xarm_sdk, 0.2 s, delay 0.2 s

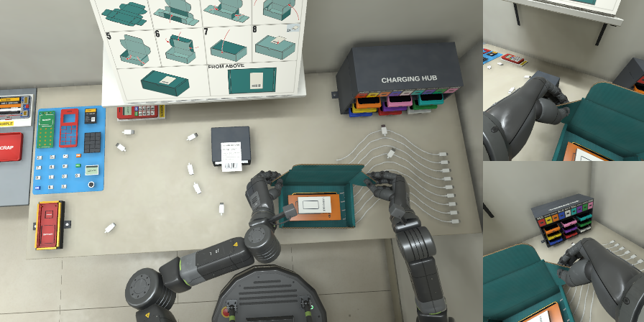R 526 -258 984, 47 52 -71, 74 -67 0, 0, tips 15 39 123, 22 51 125, 4 53 125, -13 53 122, -28 50 110. L 539 -3 984, 40 -57 -71, -82 -58 0, 0, tips 14 -41 124, 21 -53 125, 4 -54 125, -13 -55 122, -28 -51 109. Base. Camera 373 105 1984, 22 -1 -98, -5 -100 0
right.set_servo_cartesian([525.8, -257.9, 984.4, 179.8, -44.5, 47.9])
right.set_gripper_position(0)
right.move_thumb(14.5, 39.0, 123.3)
right.move_index(21.8, 51.0, 124.6)
right.move_middle(4.4, 52.5, 124.7)
right.move_ring(-13.0, 53.5, 122.3)
right.move_little(-27.6, 49.9, 109.6)
left.set_servo_cartesian([539.0, -3.2, 984.2, 179.9, -44.5, -54.7])
left.set_gripper_position(0)
left.move_thumb(14.5, -40.6, 123.6)
left.move_index(21.4, -52.5, 124.8)
left.move_middle(3.8, -54.0, 124.9)
left.move_ring(-12.8, -55.1, 122.1)
left.move_little(-27.8, -51.4, 109.2)
base.move(0.0, 0.0, 0.0)

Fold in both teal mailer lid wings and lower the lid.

right.set_servo_cartesian([516.5, -239.5, 985.3, 180.5, -45.0, 32.5])
right.move_thumb(18.3, 63.0, 112.2)
right.move_index(20.2, 38.0, 118.5)
right.move_middle(4.8, 44.7, 120.8)
right.move_ring(-12.0, 47.6, 119.7)
right.move_little(-27.5, 49.8, 109.6)
left.set_servo_cartesian([526.1, -21.2, 985.5, 180.0, -44.6, -39.5])
left.move_thumb(18.8, -65.8, 111.6)
left.move_index(19.7, -38.2, 118.1)
left.move_middle(4.8, -45.1, 121.3)
left.move_ring(-11.7, -48.4, 119.6)
left.move_little(-27.7, -51.3, 109.2)
base.move(0.0, 0.1, 0.0)
